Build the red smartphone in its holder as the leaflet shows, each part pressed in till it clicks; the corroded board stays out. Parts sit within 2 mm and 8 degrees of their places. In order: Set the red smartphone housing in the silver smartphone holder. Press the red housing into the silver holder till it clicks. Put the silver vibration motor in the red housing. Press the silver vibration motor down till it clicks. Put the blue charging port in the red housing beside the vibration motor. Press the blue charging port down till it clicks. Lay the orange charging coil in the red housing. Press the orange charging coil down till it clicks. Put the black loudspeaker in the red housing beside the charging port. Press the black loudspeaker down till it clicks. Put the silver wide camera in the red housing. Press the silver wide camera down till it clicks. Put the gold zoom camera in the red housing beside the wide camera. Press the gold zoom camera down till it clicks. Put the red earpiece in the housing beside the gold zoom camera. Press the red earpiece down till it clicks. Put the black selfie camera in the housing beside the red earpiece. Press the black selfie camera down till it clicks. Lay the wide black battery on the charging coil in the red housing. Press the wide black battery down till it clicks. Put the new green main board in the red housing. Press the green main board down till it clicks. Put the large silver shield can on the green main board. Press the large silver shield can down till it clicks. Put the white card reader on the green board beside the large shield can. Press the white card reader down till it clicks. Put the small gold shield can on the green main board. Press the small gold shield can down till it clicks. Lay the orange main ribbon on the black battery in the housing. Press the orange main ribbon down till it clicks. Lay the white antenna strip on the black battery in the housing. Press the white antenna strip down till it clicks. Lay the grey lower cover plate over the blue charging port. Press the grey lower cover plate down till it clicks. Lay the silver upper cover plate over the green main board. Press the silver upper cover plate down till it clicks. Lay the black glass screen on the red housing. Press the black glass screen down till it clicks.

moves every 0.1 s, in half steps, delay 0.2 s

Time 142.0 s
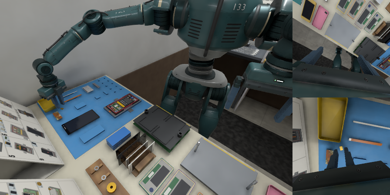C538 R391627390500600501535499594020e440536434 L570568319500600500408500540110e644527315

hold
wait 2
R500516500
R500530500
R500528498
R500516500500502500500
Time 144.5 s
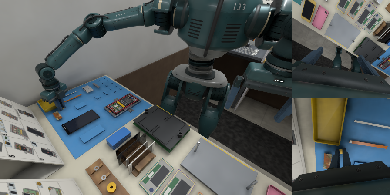C538 R391633390500600501535499594009e441540431 L570568319500600500408500540110e644527315

R548450503500462500500
R580460507500456500500
R606476511500454500500
R620490511500454498500
R624498510500452498500
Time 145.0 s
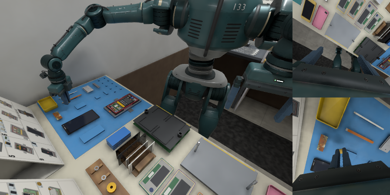C538 R403623391499600501505499600009e440532444 L570568319500600500408500540110e644527315

R622502509500454498500
R624502510500454498500
R622504511500454498500
R618506511500454500500
R604512508500454500500
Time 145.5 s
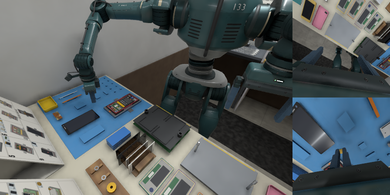C538 R436622394499600500462499592009e442528458 L570568319500600500408500540110e644527315

R582518505502456498500
R550524503502464498500
R522522501500476498500e493504482
R506514500e497498490
R500504500500498500500
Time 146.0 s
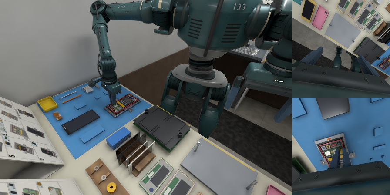C538 R458626396500600501430499571009e442530457 L570568319500600500408500540110e644527315

hold
hold
R498502500
R498504500
hold
R500502500
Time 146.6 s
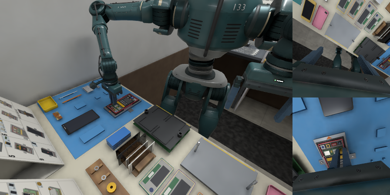C538 R458627396500600501428499569009e442530456 L570568319500600500408500540110e644527315

hold
R500502500500500500505
hold
hold
hold
hold
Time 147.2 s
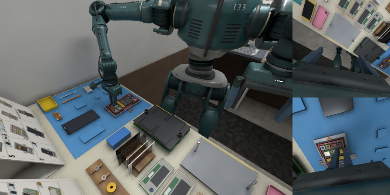C538 R458628396500600501428499569014e442530455 L570568319500600500408500540110e644527315

hold
R500498500
R500496500
R498496496
R498500494
R498500494
R498500494
hold
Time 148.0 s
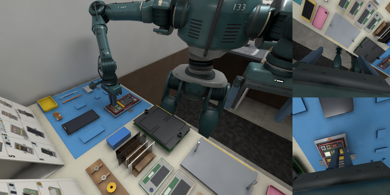C538 R458627396500600501428499569014e442530455 L570568319500600500408500540110e644527315

hold
R500500500500500500486
hold
hold
hold
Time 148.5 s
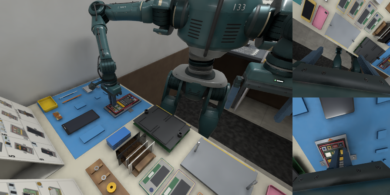C538 R458627395500600501428499569007e441530455 L570568319500600500408500540110e644527315

hold
R500502500
R500504500
R500504500
R500504500
R500504500
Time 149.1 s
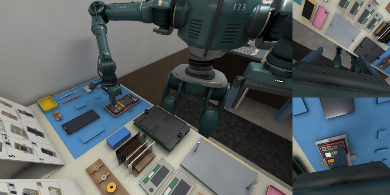C538 R458628395500600501428499569000e441530454 L570568319500600500408500540110e644527315

hold
hold
R500512500
R500520502
R500524500
R500528500
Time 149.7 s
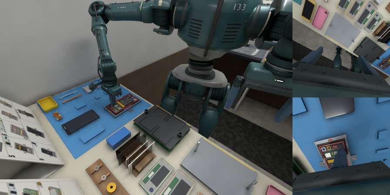C538 R458628395500600501428499569000e441530454 L570568320499600500408500540110e644527315

R500530500
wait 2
R500516500
R500504500
R500502500
hold
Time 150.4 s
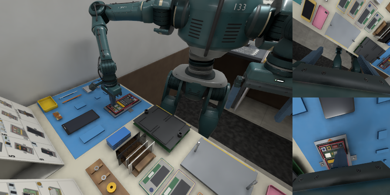C538 R458628395499600501428499569000e441530454 L571568320499600500408500540110e644527315

hold
hold
R500494500
R500488500
R496480500
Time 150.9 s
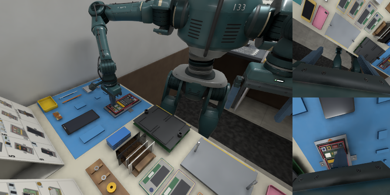C538 R458628395500600501428499569000e441530454 L570568319500600500408500540110e644527315

R488474503498498500518
R459478510
R429484518500500500500
R400492524
R382498529
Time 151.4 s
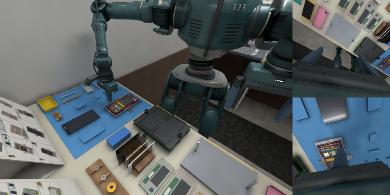C538 R451623396500600500428500569000e443528459 L570568319500600500408500540110e644527315

R376500530
R374500530
R376502528
R378506529
R394512526
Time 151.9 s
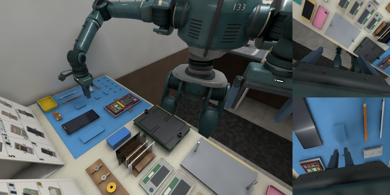C538 R419622404500600501428500569018e444527463 L570568319500600500408500540110e644527315

R417520521
R449524511e488508463
R474524504
R490512501
hold
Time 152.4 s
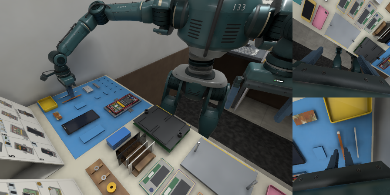C538 R397626409500600501428500569018e441530454 L570568319500600500408500540110e644527315

hold
hold
hold
hold
R500510500
R502520500
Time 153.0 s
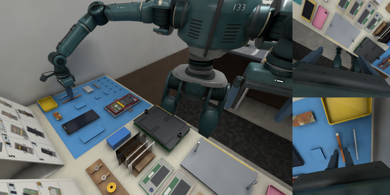C538 R396628410500600501428499569018e441530453 L570568319500600500408500540110e644527315

R502520500
R500514500
hold
R500502500
hold
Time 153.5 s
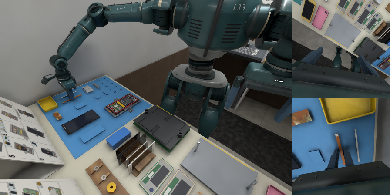C538 R396631410500600501428499569018e441531451 L570568319500600500408500540110e644527315

R500502500500500500497
hold
R500500500500500500497
hold
R500500500500500500497
hold
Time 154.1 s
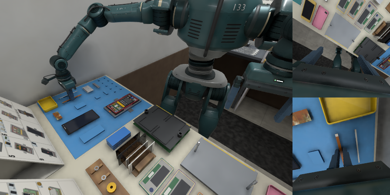C538 R396632410500600501428499569012e441532450 L570568319500600500408500540110e644527315

R500500500500500500497
hold
hold
hold
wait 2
R500488500
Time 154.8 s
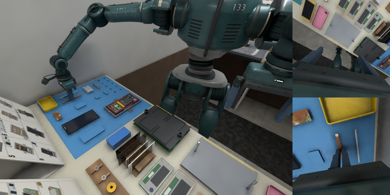C538 R396632410500600501428499569007e441532451 L570568319500600500408500540110e644527315

R504474498
R524462497
R548460495
R577468491
R601480486500500498500
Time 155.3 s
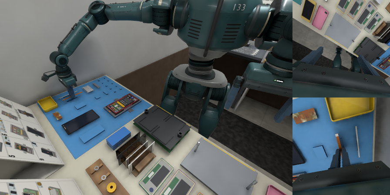C538 R400626409500600501428499569007e441529455 L570568319500600500408500540110e644527315

R613492485
R613500485
R613502487
R615500485
R615500485
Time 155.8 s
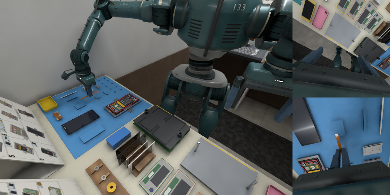C538 R428622406500600501428499569007e445527466 L570568319500600500408500540110e644527315

R615502485
R615504487
R611506487500500500500
R595512488
R573518490e485516453
